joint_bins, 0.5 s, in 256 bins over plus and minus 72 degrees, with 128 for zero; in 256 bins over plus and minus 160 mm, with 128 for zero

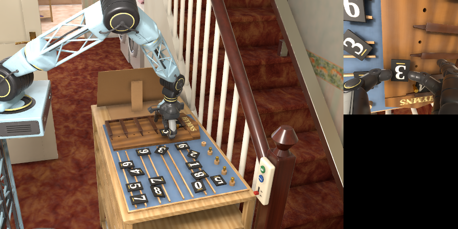R joints 21 54 39 107 -40 33 -57, 683 134 50, -2 16 -99, -12 98 16, 36, tips 0 -32 159, 30 99 174, 0 27 160, -30 100 174. Torso joints 637. Camera 387 -1372 936, 18 87 -46, 98 -19 3

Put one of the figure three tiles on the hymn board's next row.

126 130 125 127 127 125 130 36 128 126 129 128 129 128 128 131 130 128 128 128 128
